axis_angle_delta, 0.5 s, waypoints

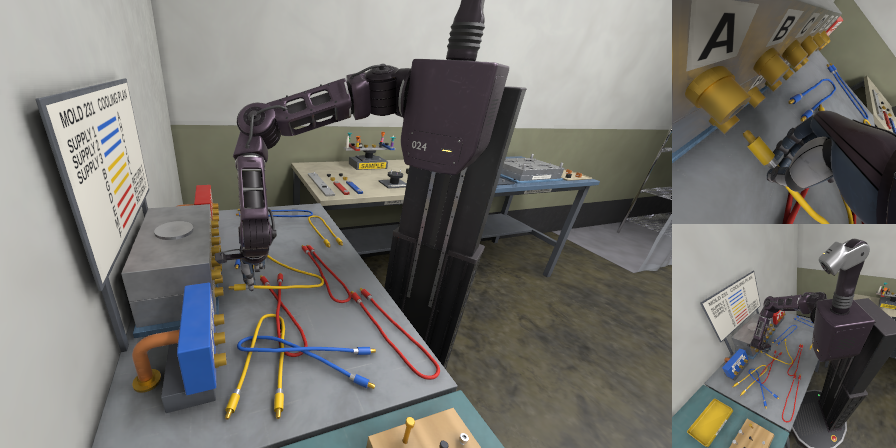R 377 -326 54, 3 10 -99, -53 -84 -10, 6, tips 12 25 105, 19 46 105, 4 42 106, -9 36 46, -19 36 42. Base. Camera 818 218 572, -75 -49 -44, -57 82 7

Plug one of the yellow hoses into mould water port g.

position: 0.6 -0.4 -0.3; rotation: 0.10 -0.95 0.31 0.3; gripper: 0.0; thumb: 0.2 1.6 -0.5; index: 0.0 -0.3 -0.2; middle: 0.0 -0.9 -0.4; ring: 0.0 -0.1 0.1; little: 0.0 0.0 0.0
base: 0.0 0.0 0.0
